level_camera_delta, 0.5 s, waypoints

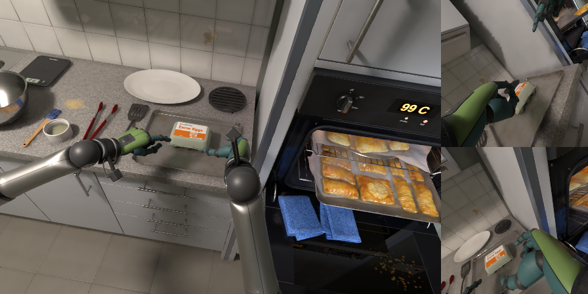R 46 558 480, -60 52 61, 76 13 64, 49, tips 15 3 124, 15 91 125, 6 44 74, -10 40 66, -21 39 60. L -160 692 548, 36 87 33, -64 49 -59, 0, tips 33 -78 94, 29 -110 121, 5 -40 64, -10 -37 59, -22 -37 54. Camera 1712, 7 76 64, 100 -9 0

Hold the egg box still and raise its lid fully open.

R488654614495494478500t500499500i500500500m500500500r499500500l500500500 L525560509496498505500t500500501m500500500r500500500l500500500
